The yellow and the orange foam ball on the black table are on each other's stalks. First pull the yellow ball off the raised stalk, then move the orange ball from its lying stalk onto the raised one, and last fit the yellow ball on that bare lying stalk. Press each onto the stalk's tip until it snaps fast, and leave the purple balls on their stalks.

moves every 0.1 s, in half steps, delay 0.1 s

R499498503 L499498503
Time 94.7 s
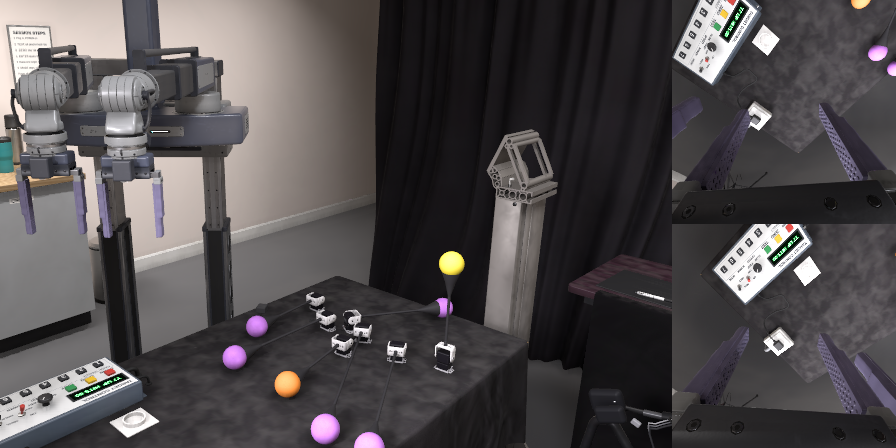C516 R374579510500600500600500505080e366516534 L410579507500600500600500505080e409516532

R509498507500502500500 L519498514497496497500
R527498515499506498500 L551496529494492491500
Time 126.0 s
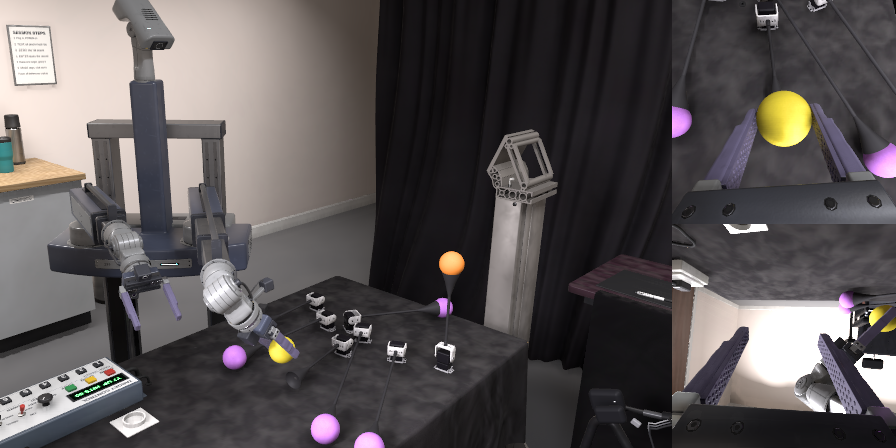C516 R404644551548547426584499554080e361615619 L474663553545576546579490440058e439615549

R500522500e500524500 L499522503e501524502
R498540501e502540499 L500540500e501540502
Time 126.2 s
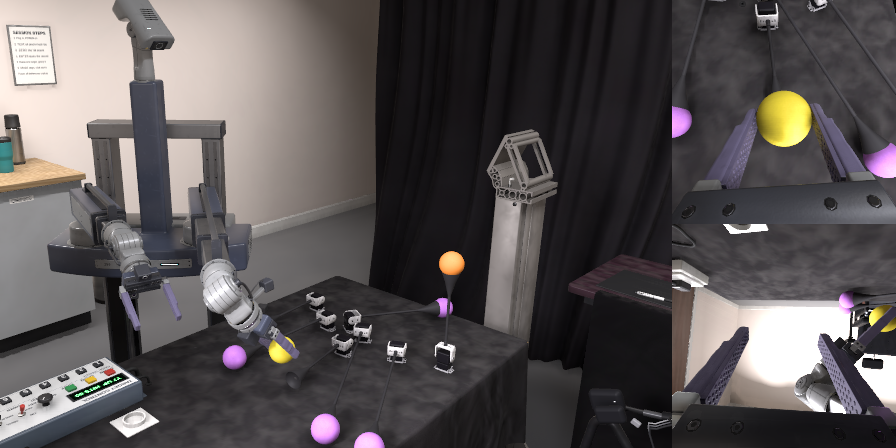C516 R404645551548547426584499554080e361617618 L474664554545576546579490440058e439617549

R498552501e502546499 L500552500e503546503
R498560501e503548497 L500560500e505548507
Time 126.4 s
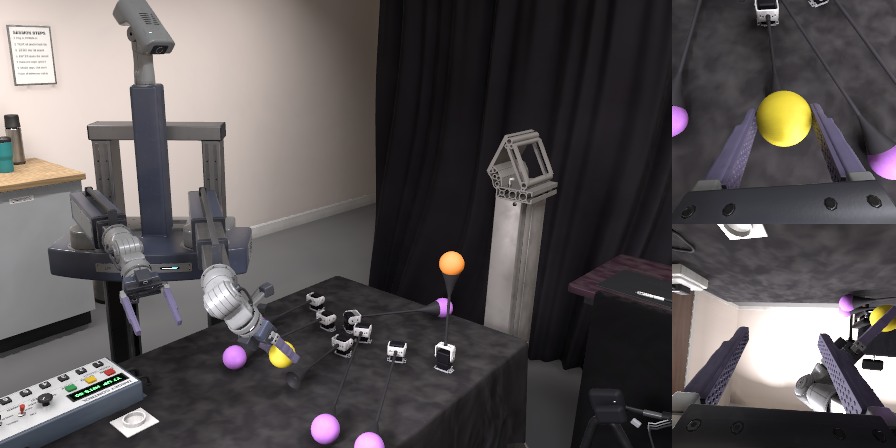C516 R404648551548547426584499554080e361619618 L474667554545576546579490440058e439619549

R500556500e503548497 L498558501e504548505
R500554500e502548499 L498554501e501548504
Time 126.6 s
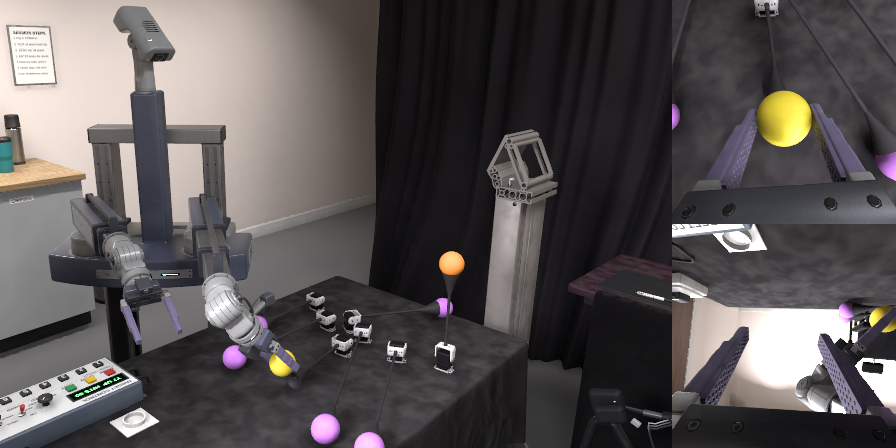C516 R404654551548548426584499554080e361624618 L474673554545577545579490440058e439624550

R498550501e500546500 L498550501e500546500
R498546501e501546502 L500548500e500546500
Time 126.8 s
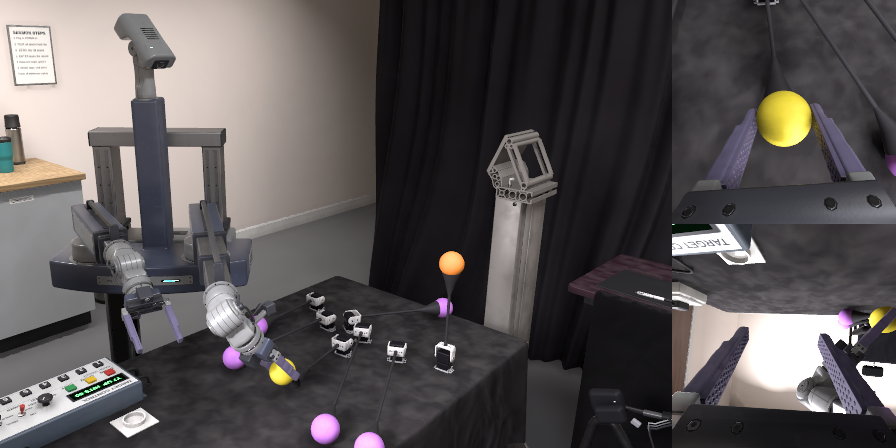C516 R404660551548548427584499554080e361629618 L474678554544578545579490440058e439629550

R498538501e499548503 L500542500e497548497
R500524500e499534503 L500526500e497534497
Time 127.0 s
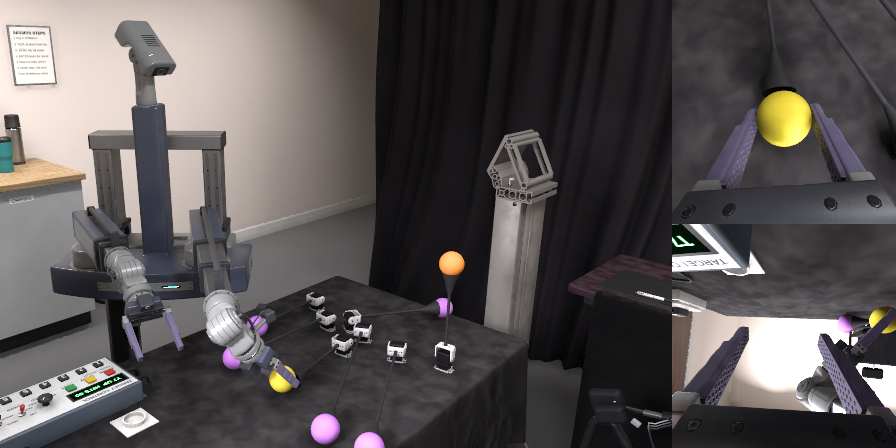C516 R404665551548548426584499554080e361637618 L474684554545577546579490440058e439637549

L498508501
hold
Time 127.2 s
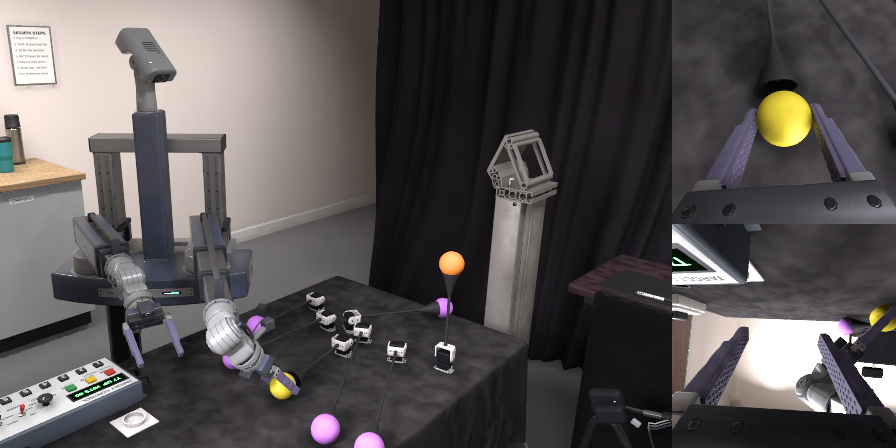C516 R404668551548546426584499554080e361638618 L474686553545576546579490440058e439638549

hold
hold
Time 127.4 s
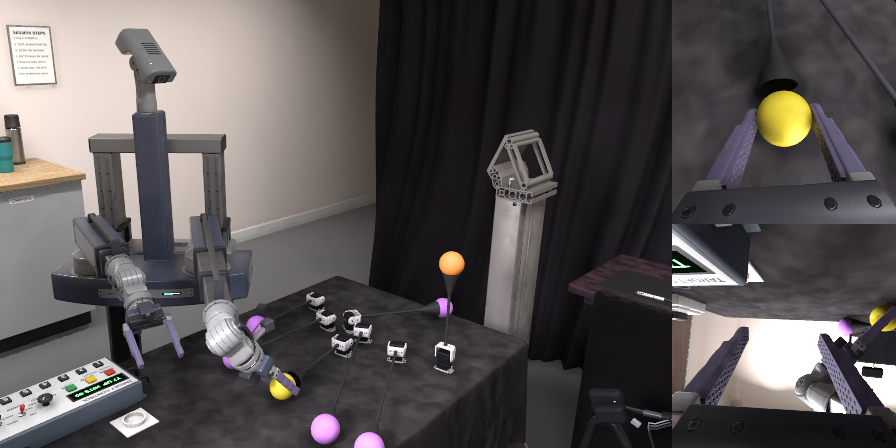C516 R404668551548546426584499554080e361638618 L474686554545576546579490440058e439638549

hold
L501498504
L506500509498500501500
L506500510
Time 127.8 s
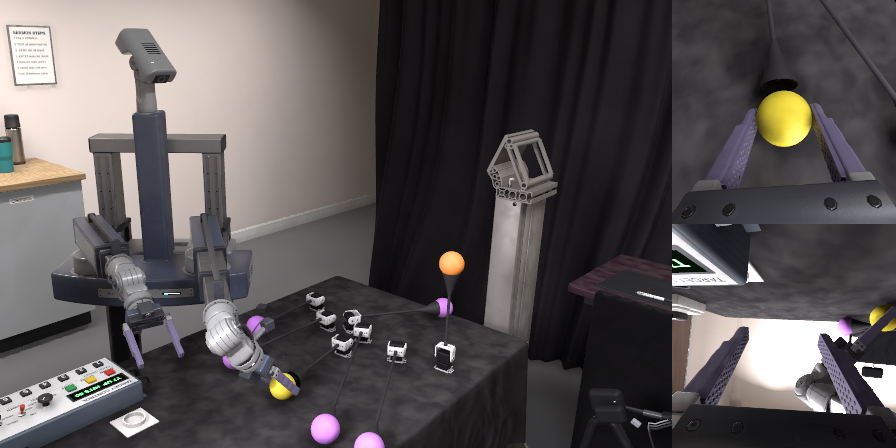C516 R404668551548547426584499554080e361638618 L474686554545576546579490440058e439638549

L506500510
L506500510
